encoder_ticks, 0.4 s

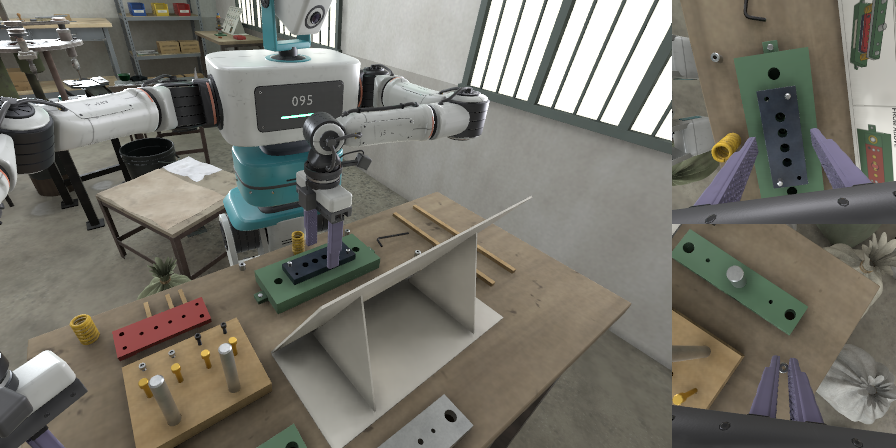R joints 103 50 -121 51 -61 67 -38, 611 -468 54, 22 13 -97, 54 -84 1, 13. L joints 94 7 -91 105 93 -89 14, 342 -38 69, 0 0 -100, 99 13 0, 76. Torso joints 309. Base. Camera 854 -282 539, -72 39 -58, 45 89 4
3223,2616,668,2628,1356,2814,1612,13,3114,2132,1015,3238,3110,1036,2212,76,309,0,0,2048

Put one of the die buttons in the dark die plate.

3392,2770,643,3010,1245,2853,1732,1,3122,2311,1022,3346,3119,1027,2153,76,311,0,0,2048
